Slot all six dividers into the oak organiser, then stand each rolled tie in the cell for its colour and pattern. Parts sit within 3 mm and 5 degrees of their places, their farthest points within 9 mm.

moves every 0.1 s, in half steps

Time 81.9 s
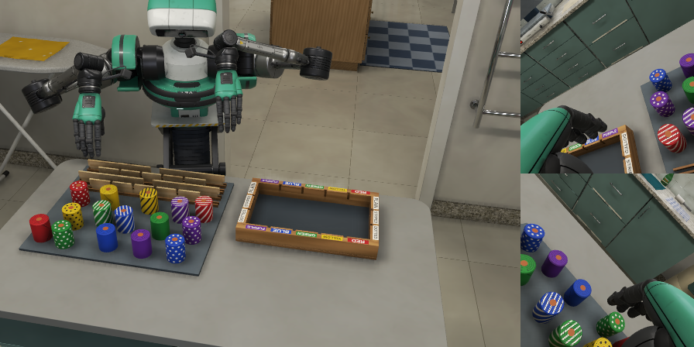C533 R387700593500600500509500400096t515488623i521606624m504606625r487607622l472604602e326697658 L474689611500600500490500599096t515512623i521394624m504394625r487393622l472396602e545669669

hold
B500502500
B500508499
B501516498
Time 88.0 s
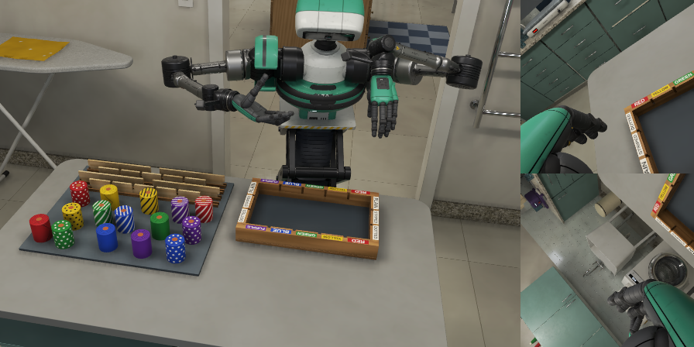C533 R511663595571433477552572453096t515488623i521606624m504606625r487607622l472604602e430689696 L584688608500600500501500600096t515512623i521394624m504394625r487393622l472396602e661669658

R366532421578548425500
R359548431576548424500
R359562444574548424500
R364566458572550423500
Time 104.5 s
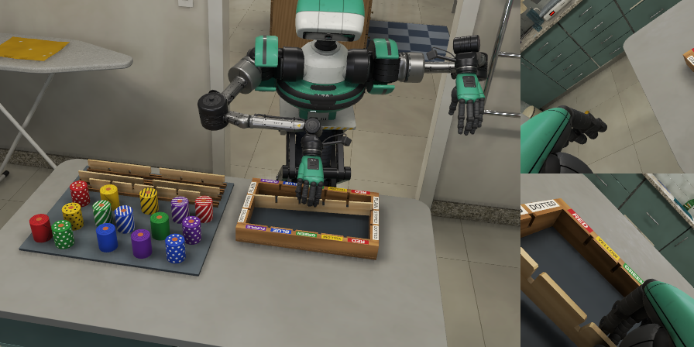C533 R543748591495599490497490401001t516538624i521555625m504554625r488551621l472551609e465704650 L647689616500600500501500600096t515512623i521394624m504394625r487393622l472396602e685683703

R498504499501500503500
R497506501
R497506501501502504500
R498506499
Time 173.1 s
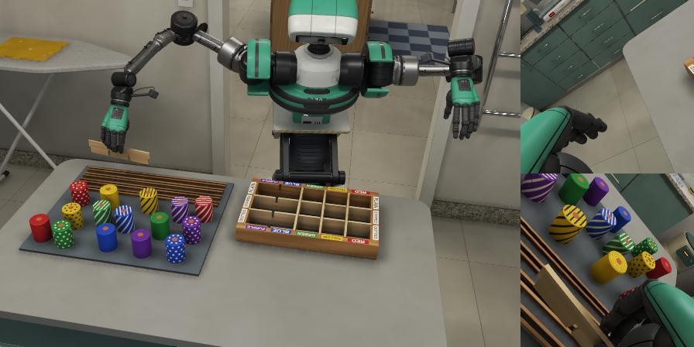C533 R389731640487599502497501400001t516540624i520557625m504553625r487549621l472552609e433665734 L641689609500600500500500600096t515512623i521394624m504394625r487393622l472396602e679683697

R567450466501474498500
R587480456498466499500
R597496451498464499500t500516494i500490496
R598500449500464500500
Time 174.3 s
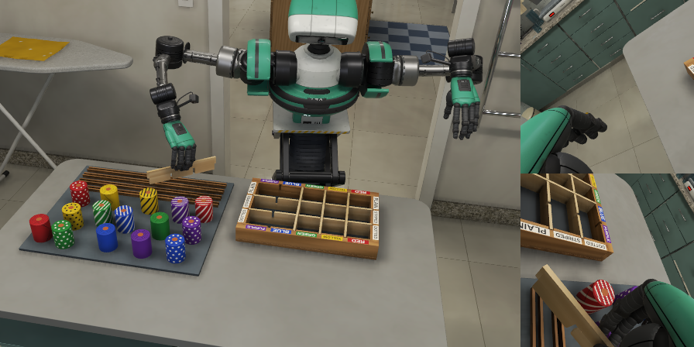C533 R446727605490599493567502426001t516539624i521557625m504553625r487550621l472552609e423678709 L641689609500600500500500600096t515512623i521394624m504394625r487393622l472396602e679683697

R600500460498466499500
R605498466499466497500
R606498468498468499500
R604498468498468499500
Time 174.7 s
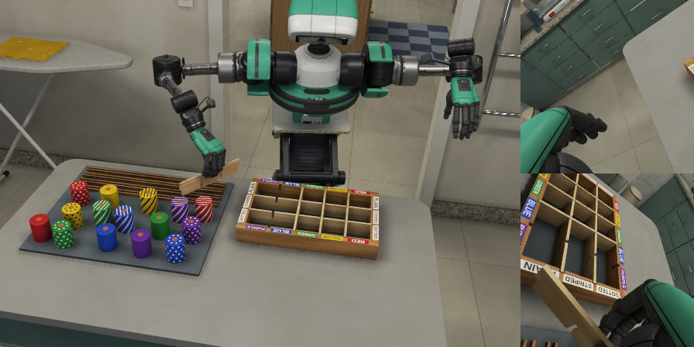C533 R468727598492599490583501444001t516539624i521557625m504553625r487550621l472552609e422688693 L641689609500600500500500600096t515512623i521394624m504394625r487393622l472396602e679683697

R605500470500466500500
R606498473500466500500
R607498477500464500500
R608498482498464499500e543530415
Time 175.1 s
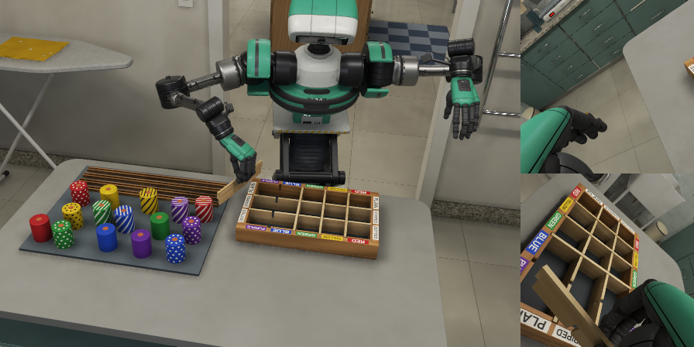C533 R491727592495599489595502468001t516539624i521557625m504553625r487550621l472552609e429699674 L641689609500600500500500600096t515512623i521394624m504394625r487393622l472396602e679683697

R607500483498464499500e549524417
R603502484498464499500e554522421
R584518488501470498500t498516494e548522440
R560530491501480498500
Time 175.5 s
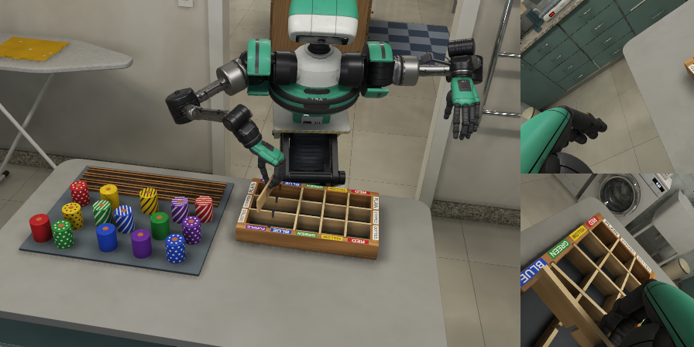C533 R511729589498599488600501490001t515539624i521557625m504553625r487550621l472552609e439704658 L641689609500600500500500600096t515512623i521394624m504394625r487393622l472396602e679683697

R531540496500490500500
R511540499498496499500
R502524501
hold
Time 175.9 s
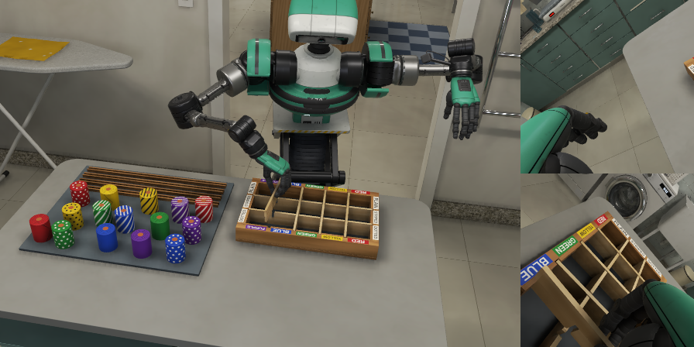C533 R514736588498599488600501494001t515539624i521557625m504553625r487550621l472552609e442707657 L641689609500600500500500600096t515512623i521394624m504394625r487393622l472396602e679683697

hold
R500502500502494501500
R499504502502488501500
R499504502501486503500
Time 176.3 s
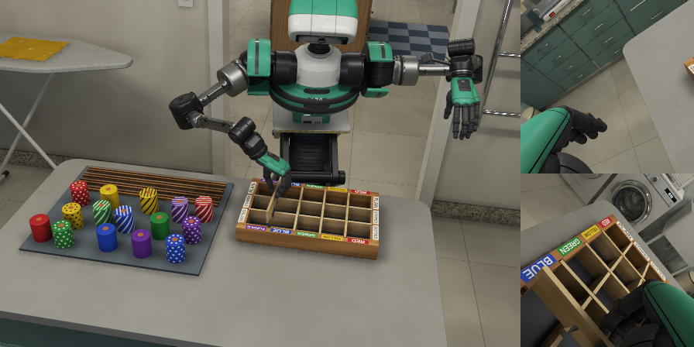C533 R514737589498599488600501499001t515539624i521557625m504553625r487550621l472552609e442707656 L641689609500600500500500600096t515512623i521394624m504394625r487393622l472396602e679683697

R498504499501486503500
R500506500
R500508500
R499514502
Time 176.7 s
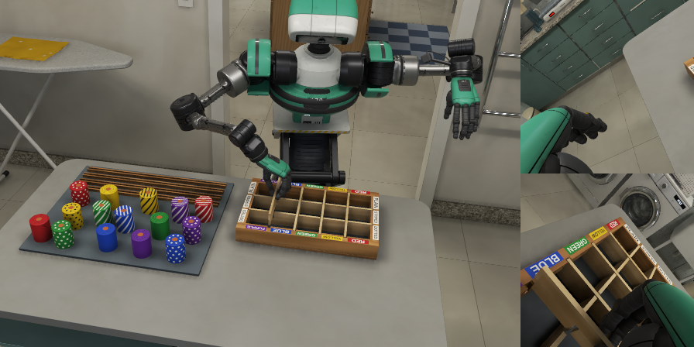C533 R514738588498599489600502504001t515539624i521557625m504553625r487550621l472552609e444708655 L641689609500600500500500600096t515512623i521394624m504394625r487393622l472396602e679683697

R499518502
R500516500
R500512500
R500508500
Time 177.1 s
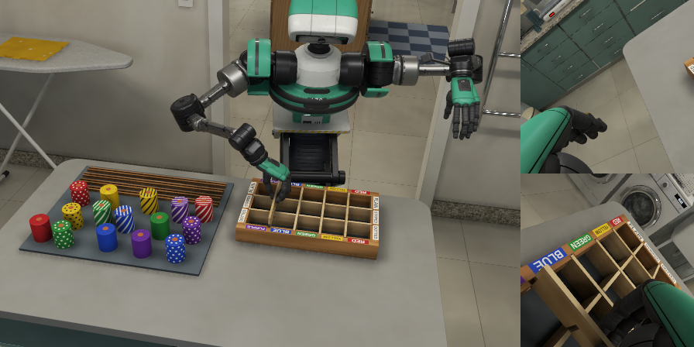C533 R514741589498599489600502504001t515539624i521556625m504553625r487550621l472552609e443709655 L641689609500600500500500600096t515512623i521394624m504394625r487393622l472396602e679683697

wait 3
R500502500
hold
R500504500499500502500
R500508500497500501500
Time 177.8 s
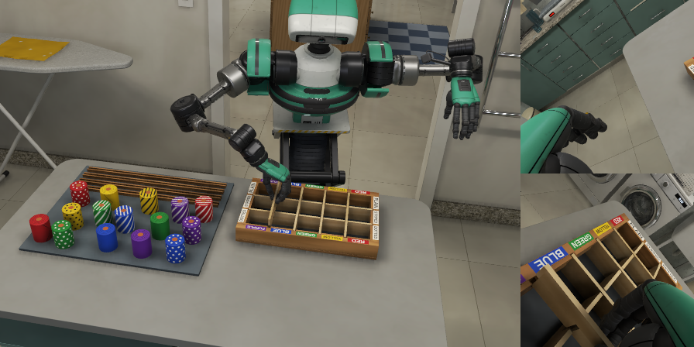C533 R514742588498599489600503504001t515539624i521556625m504553625r487550621l472552609e444709655 L641689609500600500500500600096t515512623i521394624m504394625r487393622l472396602e679683697

R500512500494500500500
R499514502494500500500
R500512500
R500514500t497516494m501494497
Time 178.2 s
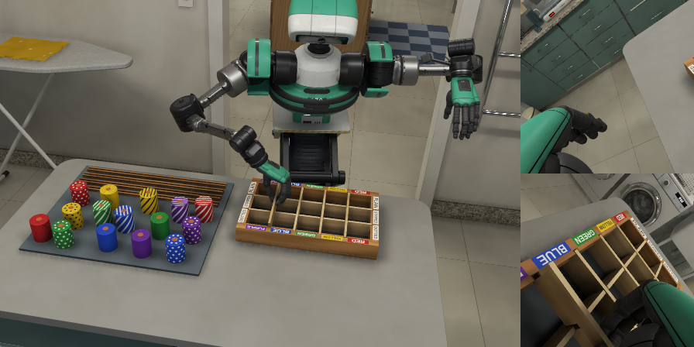C533 R514744588497599486600503504001t515539624i521556625m504553625r487550621l472552609e443710657 L641689609500600500500500600096t515512623i521394624m504394625r487393622l472396602e679683697

R498516499
R498520499
R498518499
R500514500
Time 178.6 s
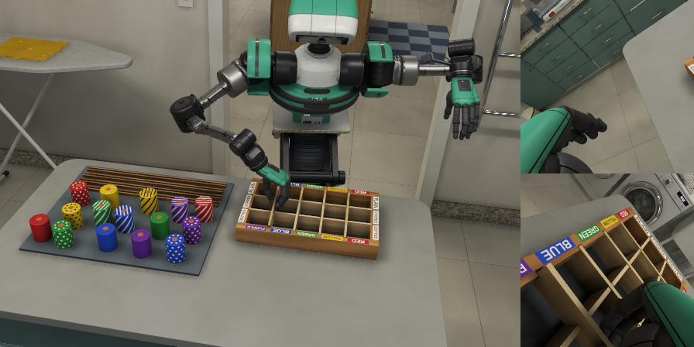C533 R514747588497599486600503504001t515539624i521556625m504553625r487550621l472552609e443711657 L641689609500600500500500600096t515512623i521394624m504394625r487393622l472396602e679683697

R499512502
R499514502
R500514500t498516494r501499500
R500514500
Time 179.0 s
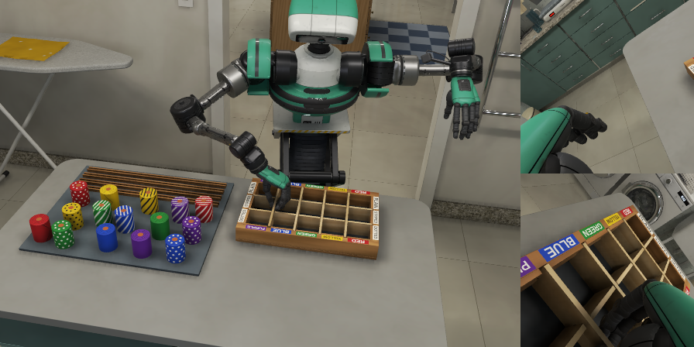C533 R514749588497599485600503504001t515539624i521556625m504553625r487550621l472552609e443712658 L641689609500600500500500600096t515512623i521394624m504394625r487393622l472396602e679683697

R499514502
R499512502
hold
hold
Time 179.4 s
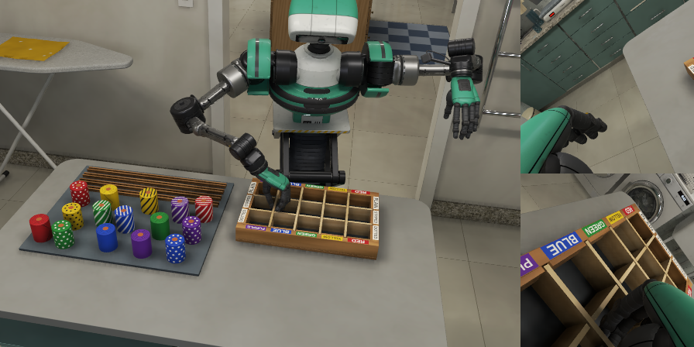C533 R514750589497599485600503504001t514539624i521556625m504553625r488550622l472552609e443712658 L641689609500600500500500600096t515512623i521394624m504394625r487393622l472396602e679683697

hold
R500506500t499508498i500495499m500497499r500499500
Rt500501500i500500501m500500501r500500501
Rt500499500i500501500m500501500r500501500l500501500
R498504499t500499499i500502499m500502499r500502500l500502500
Rt500498499i500502499m500502499r500503499
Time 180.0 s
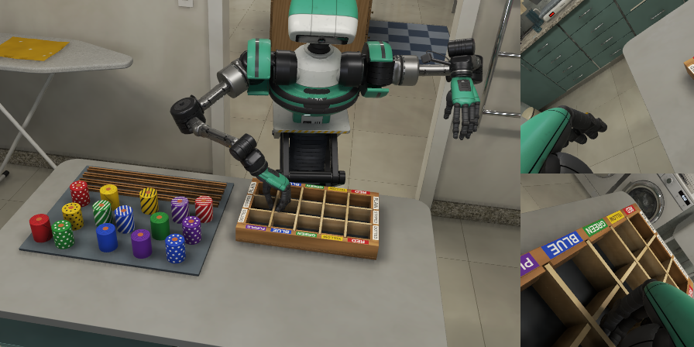C533 R514751589497599485600503504004t514537625i521558626m504554625r488551622l472552609e443712658 L641689609500600500500500600096t515512623i521394624m504394625r487393622l472396602e679683697

R500498500t500498500i500503500m500503500r500504500l500503500
R500480500t500492500i500508500m500509500r500511500l500512500
R500458500t500493500i500507500r500511500l501517500
R500430500i500504500m500506500r500509500l500512500e498472487
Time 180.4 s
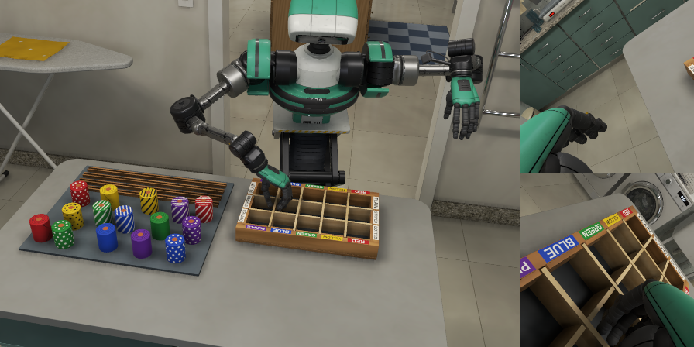C533 R514747589497599485600503504017t514531624i521565625m504562625r488560622l472562609e443711657 L641689609500600500500500600096t515512623i521394624m504394625r487393622l472396602e679683697

R500416500t501498500i500500501l500505500e499466485
R500422500
R500442500i500499500
R500470500
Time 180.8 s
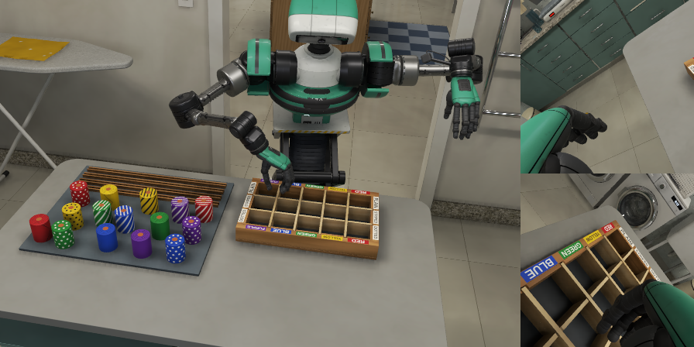C533 R514733589497599485600503504020t515529624i521565626m504564625r488564622l472567609e443705655 L641689609500600500500500600096t515512623i521394624m504394625r487393622l472396602e679683697

hold
hold
hold
Rt500499501i500502501m500501501
Rt499491502i501512503m500507502r500496497l501499500
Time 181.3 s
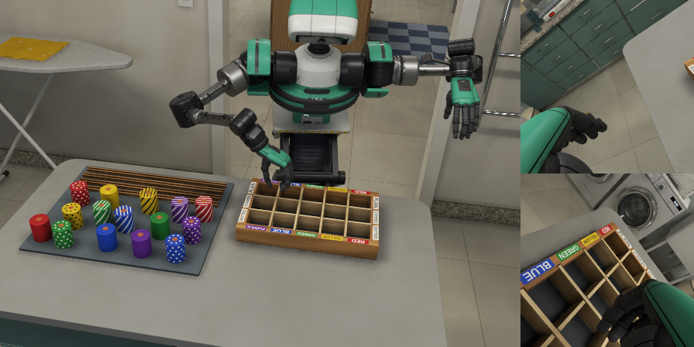C533 R514730589497599486600503504022t515528625i521566626m504564625r488564622l472567609e443705654 L641689609500600500500500600096t515512623i521394624m504394625r487393622l472396602e679683697

Rt499476502i502527502m500521503r501481484l504487494
Rt500466499i502532499m501533501r502476466l507474479
Rt501468497i502529497m502534499r502481452l506473461
Ri501517496m502524497r501494462l503486460
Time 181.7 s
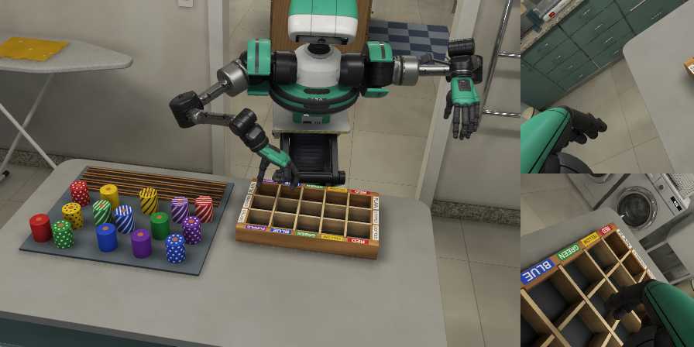C533 R514730588497599486600503504092t515494625i523601625m505599627r490538579l479539580e443705654 L641689609500600500500500600096t515512623i521394624m504394625r487393622l472396602e679683697

Rr500499481l500498475
Rt500497499r500502494l500501488
Ri500501500m500501500r500500498
R494500498t500507501i500492501m500496500r500501497l500500496
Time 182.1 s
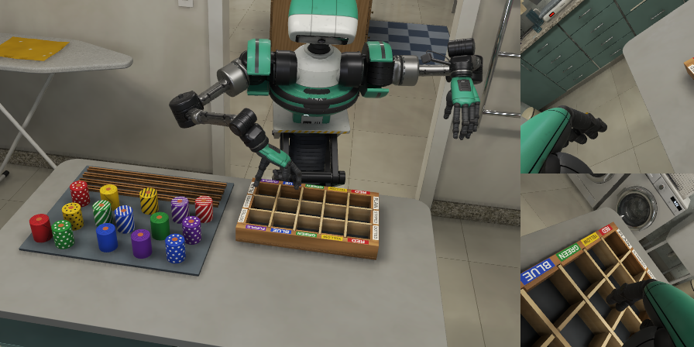C533 R514730588497599486600503504096t515488623i524606624m506607625r490540568l479539562e443705654 L641689609500600500500500600096t515512623i521394624m504394625r487393622l472396602e679683697

R478500490502508501500t500512501i500486501m500490500l500500498
R455500478503518499500t500515501i500485501m500488500
R429502466503528497500t500506500i500494500m500488500
R411502457506536496500t500505500i500497500m500495500
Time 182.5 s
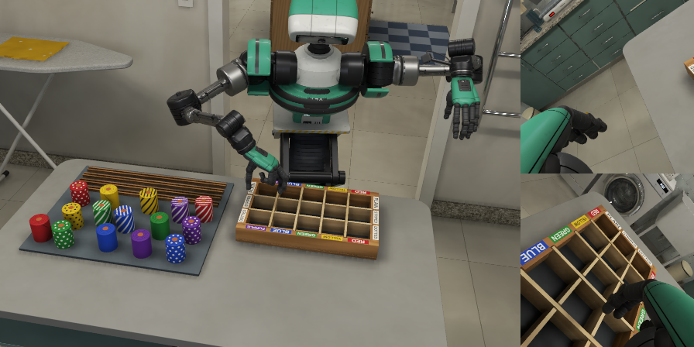C533 R503731583497599488599502489075t515502624i524591625m506593625r490540566l479539560e441704657 L641689609500600500500500600096t515512623i521394624m504394625r487393622l472396602e679683697

R402504452506538496500m500495500
R401502450505538497500t500506500i500497500m500499500l500500499
R401504450505540497500t500501500i500499500m500497500l501500500e490486509
R400502451506540496500
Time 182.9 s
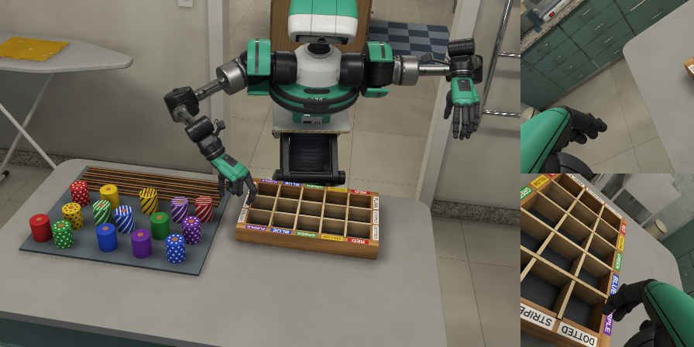C533 R484731574497600493593500464069t515506624i524589625m506591625r490540566l479539559e438703660 L641689609500600500500500600096t515512623i521394624m504394625r487393622l472396602e679683697

R398502451506540496500
R400504451505538497500
R406502453505536497500
R419504458505532497500
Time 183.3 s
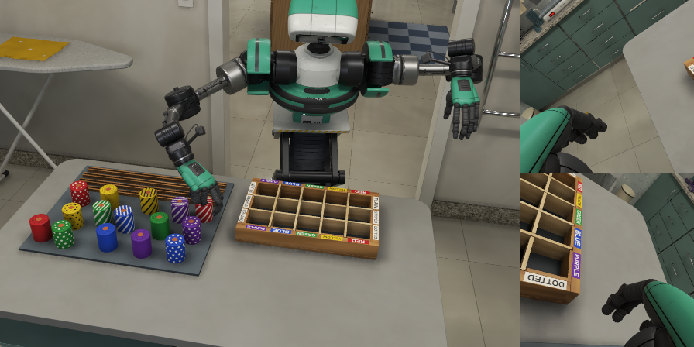C533 R461732563500600499578499437069t515505624i524589625m506589625r490540566l479539560e439701658 L641689609500600500500500600096t515512623i521394624m504394625r487393622l472396602e679683697

R441516469503524499500
R464522481500516500500
R482516492
R495504496499502502500
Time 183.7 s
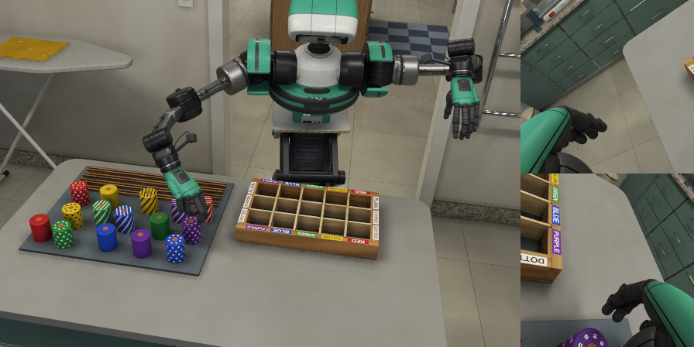C533 R454736559501600500571500430069t515505624i524589625m506589625r490540566l479539560e441701656 L641689609500600500500500600096t515512623i521394624m504394625r487393622l472396602e679683697

hold
R502500501
R502504501t500503500i500496500m500497500
R500520500t500505500i500494500m500495500
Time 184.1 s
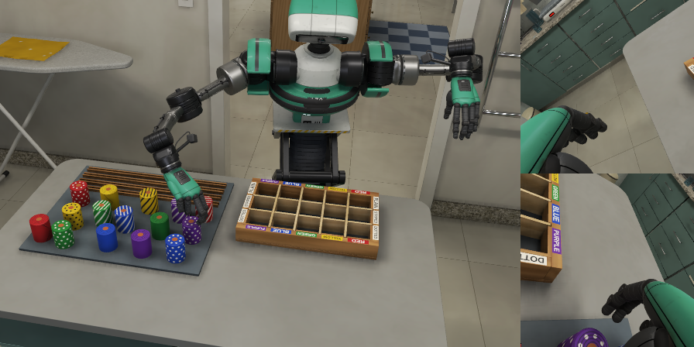C533 R454736559500600500571500430067t515506624i524587625m506588625r490540566l479539560e441701656 L641689609500600500500500600096t515512623i521394624m504394625r487393622l472396602e679683697

R498536499i500494500m500495500
R498538499t500505500i500494500m500495500
R500530500t500504500i500495500m500495500
R502516501t500504500i500495500m500495500
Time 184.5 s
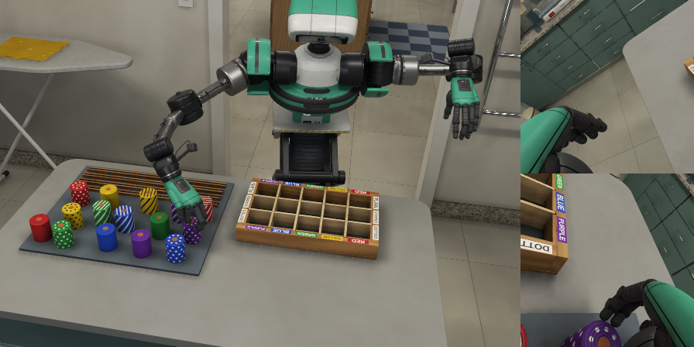C533 R454743559500600500571500430056t515511624i524581625m506582625r490540566l479539560e441704656 L641689609500600500500500600096t515512623i521394624m504394625r487393622l472396602e679683697

Rt500504500i500495500m500495500
Rt500504500i500495500m500495500
Rt500504500i500495500m500495500
Rt500499500i500501500m500495500
Rt500503500i500499500m500499500
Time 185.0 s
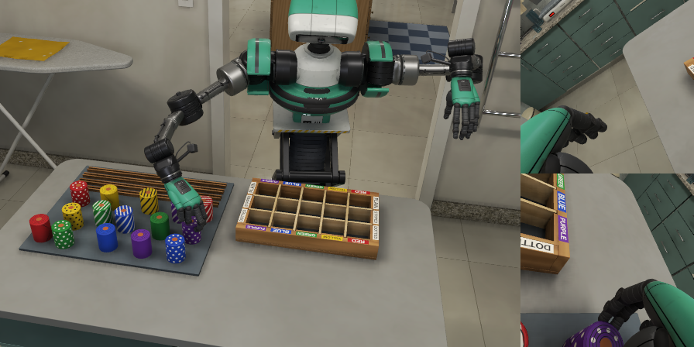C533 R454744559500600500571500430048t515513625i524576625m506576625r490540566l479539560e441704656 L641689609500600500500500600096t515512623i521394624m504394625r487393622l472396602e679683697

Rt500509499i500497500m500498499r500500498l500500498
Rt500515498i499494499m500496498r500500497
Rm500495498l500500497
Rt501514498i499492499m500493498r500500497l501500497
R500496500r500500497
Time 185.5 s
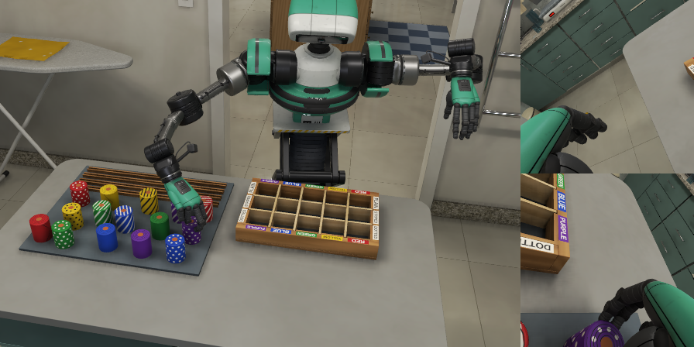C533 R454744559500600500571500430046t515515624i523576625m506577625r490540563l479539557e441704656 L641689609500600500500500600096t515512623i521394624m504394625r487393622l472396602e679683697

R500488500l501501498
R500468500m500493499r500500497l500500498
R502446501e495476496
R506418502r500501497l500500498e496466494
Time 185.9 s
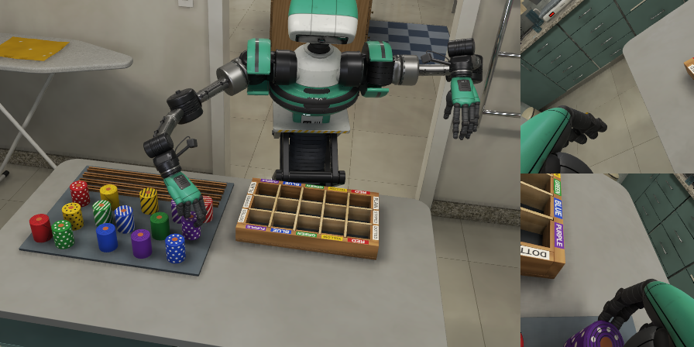C533 R454738559500600500571500430045t515515624i524575625m506576625r490540560l479539554e441701656 L641689609500600500500500600096t515512623i521394624m504394625r487393622l472396602e679683697

R517406506e496464492
R551420513
R583452522r500501498l500501498
R603478526
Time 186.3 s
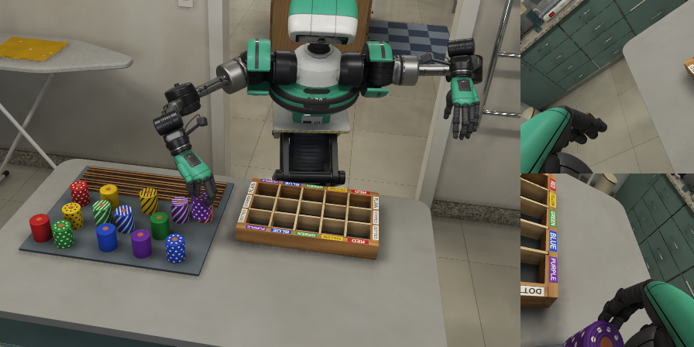C533 R461723561500600500571500430045t515515624i524575625m506576625r490541558l479540553e439697656 L641689609500600500500500600096t515512623i521394624m504394625r487393622l472396602e679683697

R609492526
R611498527r499501499l500501499
R611502527
R607510528
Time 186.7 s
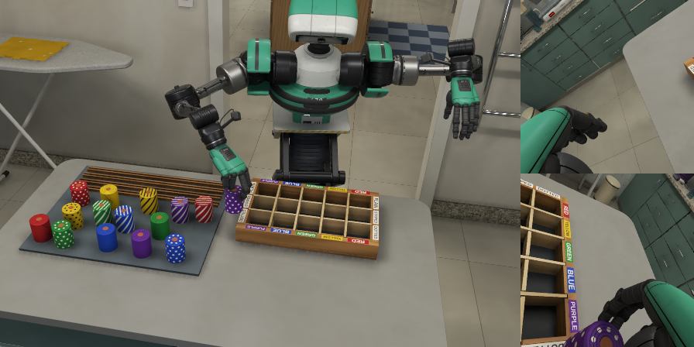C533 R484721567500600500571500430045t515515624i524575625m506576625r490542556l478541551e440699656 L641689609500600500500500600096t515512623i521394624m504394625r487393622l472396602e679683697

R595522526e510508491
R562536517
R527542507
R508530503
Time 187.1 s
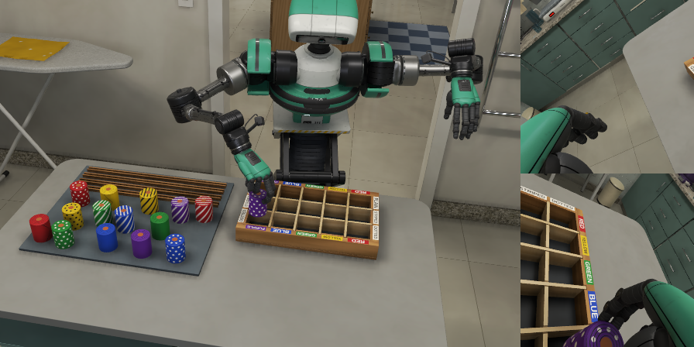C533 R501728571500600500571500430045t515515624i524575625m506576625r490542556l478542551e441702656 L641689609500600500500500600096t515512623i521394624m504394625r487393622l472396602e679683697

hold
hold
hold
R500518500499500497500
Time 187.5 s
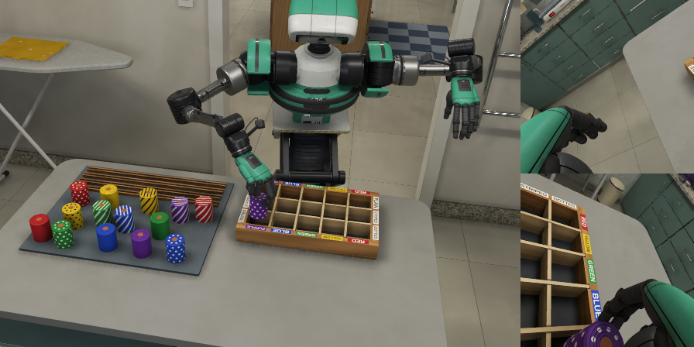C533 R501730571500600500571499430045t515515624i524575625m506576625r490542556l478542551e441702656 L641689609500600500500500600096t515512623i521394624m504394625r487393622l472396602e679683697

R502538501
R501550503499500497500
R500550500
R500544500
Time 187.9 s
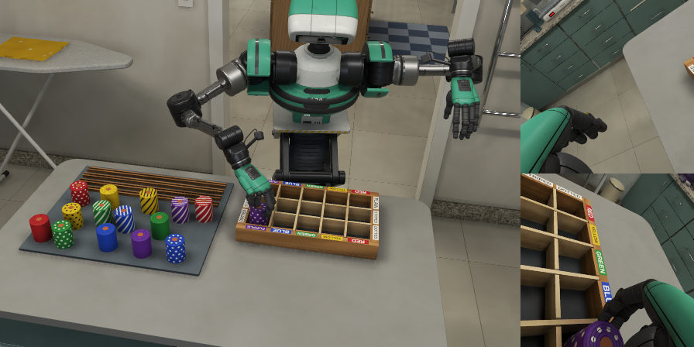C533 R502740571502600499571498430045t515515624i524575625m506576625r490542556l478542551e440706658 L641689609500600500500500600096t515512623i521394624m504394625r487393622l472396602e679683697

R500530500
R499514502
hold
hold
R500500500
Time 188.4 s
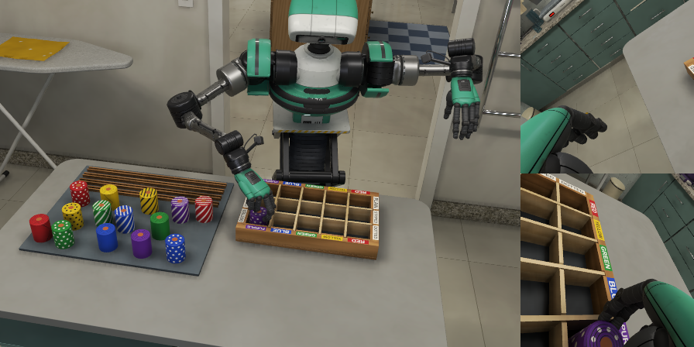C533 R502743571502600499571498430045t515515624i524575625m506576625r490542556l478542551e440707658 L641689609500600500500500600096t515512623i521394624m504394625r487393622l472396602e679683697

Rt501510499i500495499m500495499r500501500
Rt500503500i500498500m500498500
R500498500t500499500i500501500m500501500r500499500
Rt500499500i500501500m500501500r500499500
Rt500498500i500502500m500502500
Rt500498500i500503500m500502500
R499494502t500495500i500507500m500506500r500500501l500499501
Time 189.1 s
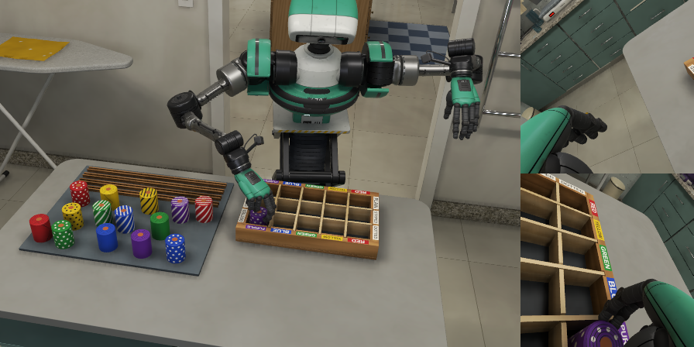C533 R502743571502600499571498430050t515513624i524578626m506578626r490542556l478542551e440707658 L641689609500600500500500600096t515512623i521394624m504394625r487393622l472396602e679683697

R499476502t500490500i500512500m500511500r500499504l500499503
R491456501t500492500l501498506
R461450508500502500500t500495500r500499507
R427456515t500499500l501499502e468472531
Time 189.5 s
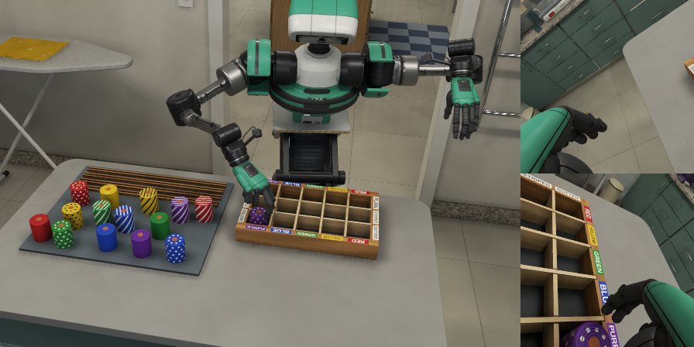C533 R499736572502600499571498430070t515504624i524589626m506589626r490541561l478539556e439705659 L641689609500600500500500600096t515512623i521394624m504394625r487393622l472396602e679683697

R401474519502504501500r500500504l500500502
R389490522502506501500r500500502l500500502
R389500523r500500502l500500503
R389500523499504502500
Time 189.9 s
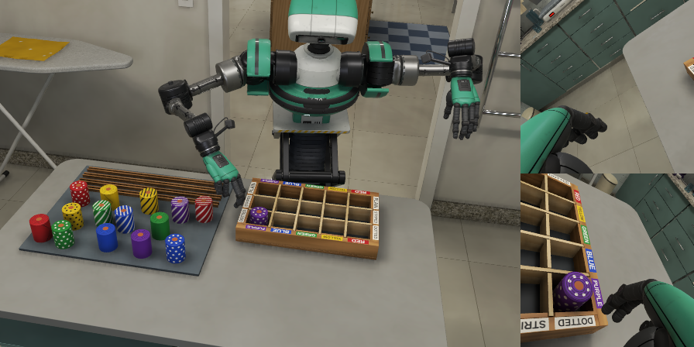C533 R476733576501600499569498427070t515504624i524590626m506589626r490540565l478539558e431700670 L641689609500600500500500600096t515512623i521394624m504394625r487393622l472396602e679683697

R389500523501504503500
R389500522502506501500
R394500521502506501500
R404504520
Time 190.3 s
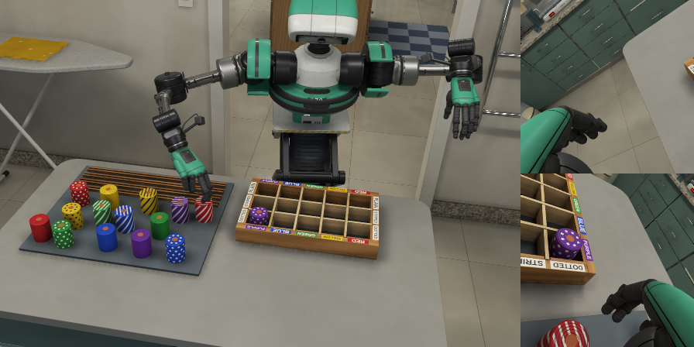C533 R453733581501600500566499425070t515504624i524590626m506589626r490540566l478539559e426697679 L641689609500600500500500600096t515512623i521394624m504394625r487393622l472396602e679683697

R432516513
R461530508502502501500
R484524503
hold
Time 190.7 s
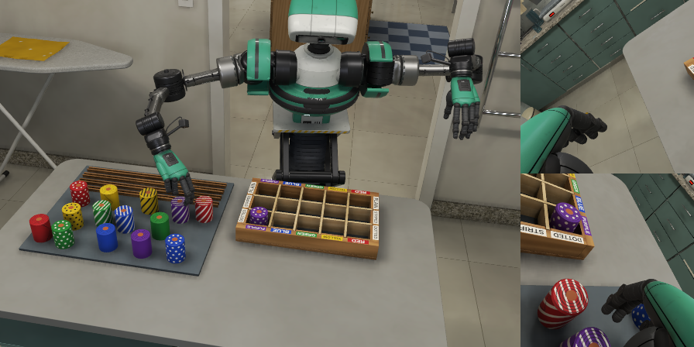C533 R443737583500600500565500424070t515504624i524590626m506589626r490540566l478539559e425697682 L641689609500600500500500600096t515512623i521394624m504394625r487393622l472396602e679683697

hold
hold
hold
R499516497t500503500i500498500m500497500
R498532493t500505500i500496500m500495500
